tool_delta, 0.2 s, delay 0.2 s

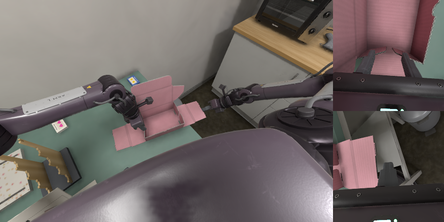R 226 706 412, -60 79 12, 78 55 31, 0. L -123 611 281, 16 98 7, 37 0 -93, 55. Base. Head -26 60. Camera 1514, 0 87 50, 100 0 0

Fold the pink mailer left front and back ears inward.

R499499507499501501501 L495500511499499500501 B500500500
